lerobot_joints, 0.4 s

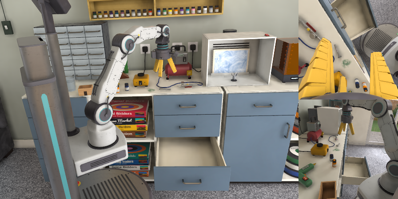R joints -15 27 65 88 -118, 492 119 564, 1 0 -100, -73 -68 0, 100. Torso joints 183. Camera -202 -1026 987, 42 82 -40, 88 -48 -5
{"j1.pos": -15.2, "j2.pos": 26.6, "j3.pos": 65.2, "j4.pos": 87.9, "j5.pos": -117.8, "grip.pos": 99, "t1.pos": 182.6}

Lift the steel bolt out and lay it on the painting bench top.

{"j1.pos": -14.8, "j2.pos": 26.2, "j3.pos": 65.0, "j4.pos": 88.8, "j5.pos": -118.2, "grip.pos": 100, "t1.pos": 182.5}
